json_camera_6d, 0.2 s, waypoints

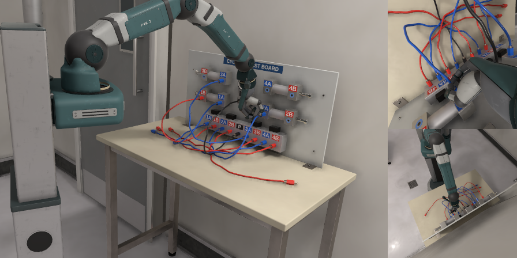R 263 -46 1452, 70 71 10, -57 47 67, 0, tips 18 36 106, 19 51 108, 7 45 62. Base. Camera 1396, 5 -95 -31
{"arm": {"position": [0.263, -0.046, 1.452], "rotation": [-0.427, 0.529, -0.734, -0.574, 0.468, 0.672], "gripper": 0.000, "thumb": [0.018, 0.036, 0.106], "index": [0.019, 0.051, 0.108], "middle": [0.007, 0.045, 0.062]}, "base": [0.000, 0.000, 0.000]}

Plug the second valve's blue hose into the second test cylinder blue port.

{"arm": {"position": [0.263, -0.046, 1.451], "rotation": [-0.427, 0.529, -0.733, -0.574, 0.468, 0.672], "gripper": 0.000, "thumb": [0.017, 0.029, 0.105], "index": [0.017, 0.064, 0.107], "middle": [0.007, 0.042, 0.070]}, "base": [0.000, 0.000, 0.000]}
